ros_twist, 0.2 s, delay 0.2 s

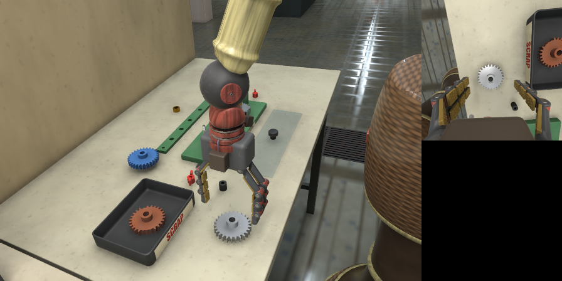R 377 392 68, 1 0 -100, 99 13 1, 109. Base. Camera 83 808 571, 52 -65 -55, -81 -58 -8

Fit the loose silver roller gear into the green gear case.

twist: {linear: {x: -0.001, y: -0.002, z: -0.003}, angular: {x: 0.00, y: 0.00, z: 0.00}}
gripper: {position: 0.109}
cmd_vel: {linear: {x: 0.000, y: 0.000}, angular: {z: 0.00}}
